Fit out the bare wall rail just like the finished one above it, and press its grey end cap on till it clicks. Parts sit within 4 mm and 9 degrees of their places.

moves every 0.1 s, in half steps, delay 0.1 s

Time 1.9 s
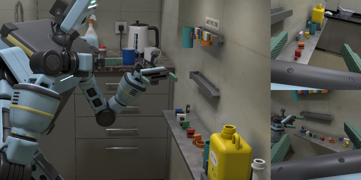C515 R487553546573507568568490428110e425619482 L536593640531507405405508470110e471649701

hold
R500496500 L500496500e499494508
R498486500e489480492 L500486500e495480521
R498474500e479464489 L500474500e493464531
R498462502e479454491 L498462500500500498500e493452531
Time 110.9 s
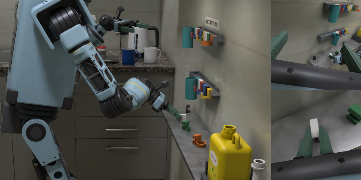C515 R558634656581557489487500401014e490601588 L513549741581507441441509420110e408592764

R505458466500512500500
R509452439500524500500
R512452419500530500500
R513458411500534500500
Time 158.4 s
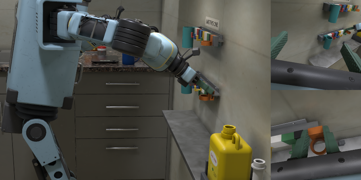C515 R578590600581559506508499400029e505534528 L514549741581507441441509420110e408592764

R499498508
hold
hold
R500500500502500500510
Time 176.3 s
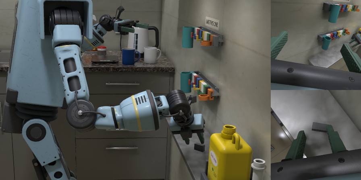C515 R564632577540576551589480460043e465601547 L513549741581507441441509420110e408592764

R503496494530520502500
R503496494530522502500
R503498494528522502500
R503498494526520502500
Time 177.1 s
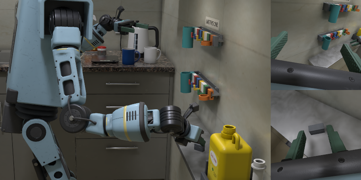C515 R565631575552557563577500436043e460606554 L513549741581507441441509420110e408592764

hold
hold
R503510505
R507518509
R510524514
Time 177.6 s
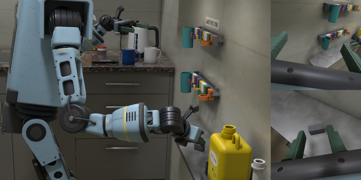C515 R565632575552557563577500436043e461606555 L513549741581507441441509420110e408592764

R512526516
R514522516
R514516516
R510510514
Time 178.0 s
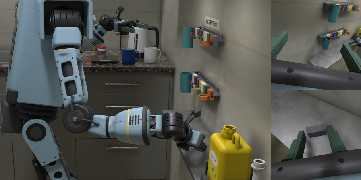C515 R568637579552557563577500436043e463606558 L513549741581507441441509420110e408592764

R507508509
hold
hold
R500500500498500500460
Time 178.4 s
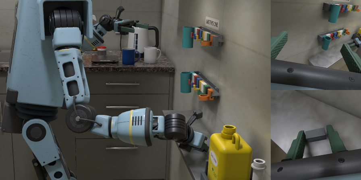C515 R569638581552557563577500436043e464607558 L513549741581507441441509420110e408592764

R500500500498500500460
R500500500500500500463
hold
hold
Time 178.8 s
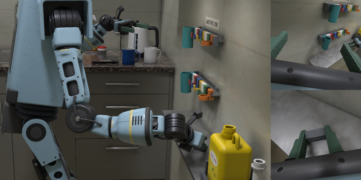C515 R569638580552558563577500436035e464607558 L513549741581507441441509420110e408592764

hold
R500482500
R500460502503502496500
R501430508512506486500
R502406514520508477500
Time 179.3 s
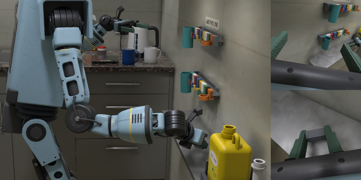C515 R569633581554555563576499435035e462607559 L514549741581507441441509420110e408592764

R500394516522508473500
R500396516524508473500
R500418512519506479500
R501446506509502483500
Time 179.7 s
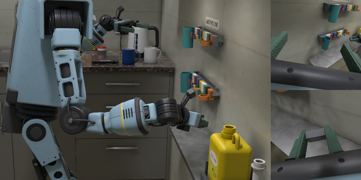C515 R569611584567533567572496430035e458609563 L513549741581507441441509420110e408592764

R501474504489494476500
R500494502469486463500
R500500500449478448500
R500500500436474438500
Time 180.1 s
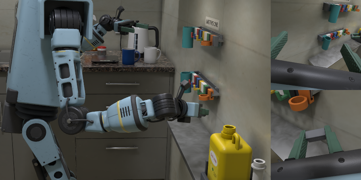C515 R569606585569527567572471438035e457609562 L513549741581507441441509420110e408592764

R500500500431472433500
R500500500429472431500
R500500500429470431500
R500500500429470431500
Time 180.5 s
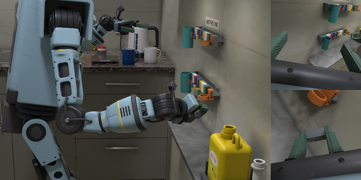C515 R569606585569527567551416481035e456607557 L513549741581507441441509420110e408592764

R500502500429470431500
R500502500431472431500
R500500498431472431500
R500500500429472431500e497496490
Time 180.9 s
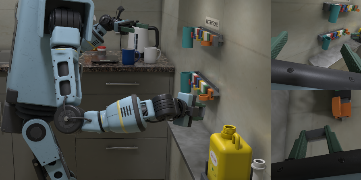C515 R569606585569527567502407535035e455606553 L513549741581507441441509420110e408592764

R500500500429472433500
R500500500429470433500
R500498500429470431500
R500500500429472431500
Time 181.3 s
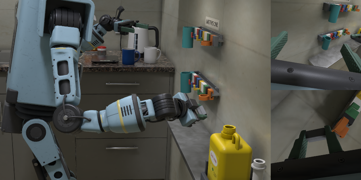C515 R569606585569527567451449571035e455604550 L513549741581507441441509420110e408592764

R498502500431472431500
R500500500429470431500
R500500500429470431500e501496494
R500500500429472431500
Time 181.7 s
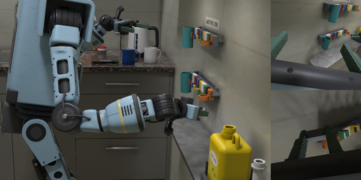C515 R569606585569527567428520566035e455603547 L513549741581507441441509420110e408592764

R500500500431472431500
R500500500429472431500
R500500500429472431500
R500500500431472433500
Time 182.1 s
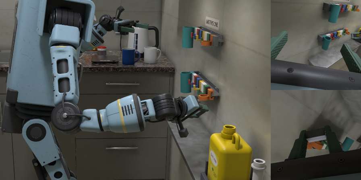C515 R569606585569527567445579525035e454602546 L513549741581507441441509420110e408592764

R500500500442476443500
R500500500456482455500
R500494500476490472500
R500486502496498485500
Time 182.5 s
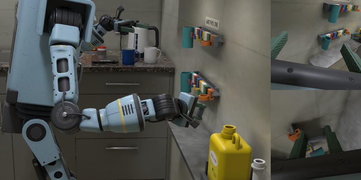C515 R569606585569526567479596484035e454601545 L513549741581507441441509420110e408592764

R499472506510504485500
R499462510515506482500
R498458512517506480500
R499460510517506480500
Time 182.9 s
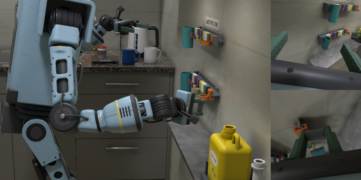C515 R569599586573514567490599491035e451605550 L513549741581507441441509420110e408592764

R499470508514506484500
R499480506510504489500
hold
hold
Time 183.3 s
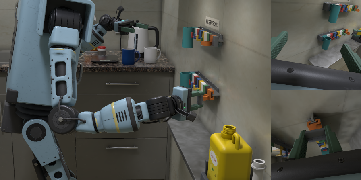C515 R568594588576500564500600500035e450607555 L513549741581507441441509420110e408592764

hold
R514500502500498500500
R530498504
R548498505500498500500
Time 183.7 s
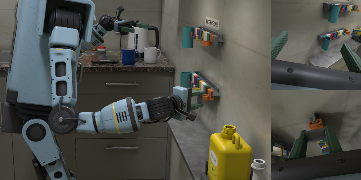C515 R570593588576500565500600500035e453607556 L513549741581507441441509420110e408592764

R557498508500496500500
R548498519
R528498528
R510500530
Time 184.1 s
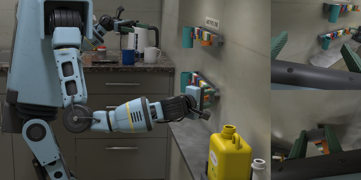C515 R581593591574500567500600500035e464606558 L514549741581507441441509420110e408592764

R500500526
R499500522
R499500520500498500500
R497500520
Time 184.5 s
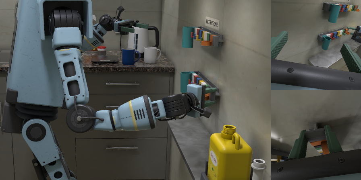C515 R581593596575500567500600500035e464607559 L513549741581507441441509420110e408592764

R499500518
R499500522
R498500526
R498500528
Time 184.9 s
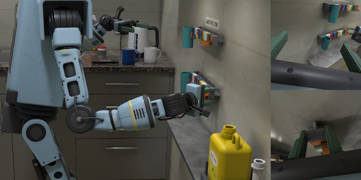C515 R581593597575500566500600500035e463607560 L513549741581507441441509420110e408592764

R497500532
R497500536
R497500538
hold
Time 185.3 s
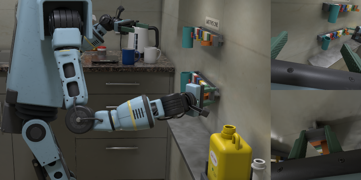C515 R581593597576499565500600501035e463607560 L514549740581507441441509420110e408592764

R498500540
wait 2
R499500536
R497500534
R498500530
R498500526
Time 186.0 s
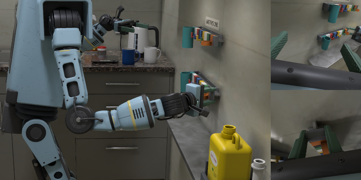C515 R581593597576500565500600500035e463607560 L513549741581507441441509420110e408592764

R499500520
R500500512
R501500508
R501500506
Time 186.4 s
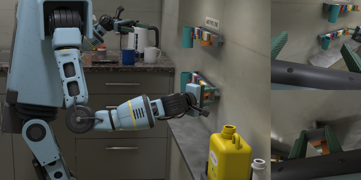C515 R581593597575500566500600500035e463607560 L513549741581507441441509420110e408592764

R502500502
R502500498
hold
hold
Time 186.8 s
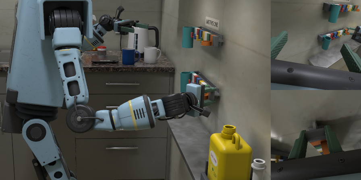C515 R581593597575500567500600500035e463607560 L513549742581507441441509420110e408592764

hold
R503500496500498500511
hold
hold
hold
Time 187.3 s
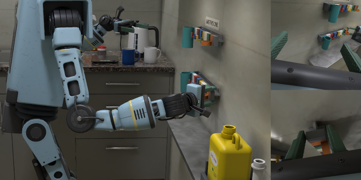C515 R581593597574500567500600500046e464607559 L513549741581507441441509420110e408592764

R494498497
R485498490
R475496478
R466488469
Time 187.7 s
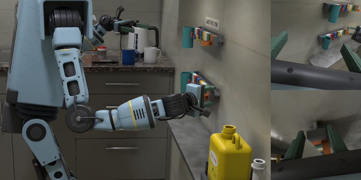C515 R579593595574500567500600500046e461607558 L513549741581507441441509420110e408592764

R454484457
R441490447
R436496442500500500500
R437498444
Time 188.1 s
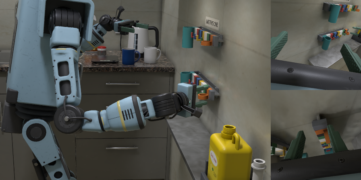C515 R568590585574500567500600500046e450606552 L513549741581507441441509420110e408592764

R448500454
R464500469
R480500483
hold
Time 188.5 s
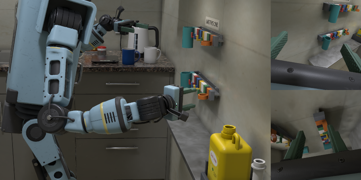C515 R558590576574500567500600500046e442605550 L513549741581507441441509420110e408592764

R498502498
hold
hold
hold
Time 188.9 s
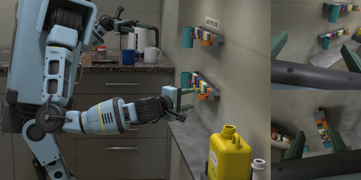C515 R558591576574500567500600500046e442605551 L513549741581507441441509420110e408592764

hold
hold
hold
hold
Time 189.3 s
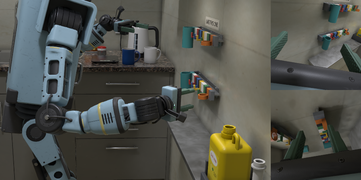C515 R558591576574500567500600500046e442605551 L513549741581507441441509420110e408592764

hold
hold
hold
hold
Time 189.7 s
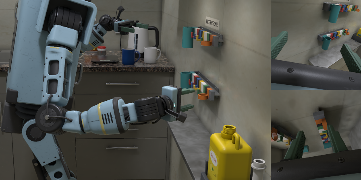C515 R558591576574500567500600500046e442605551 L513549741581507441441509420110e408592764

done
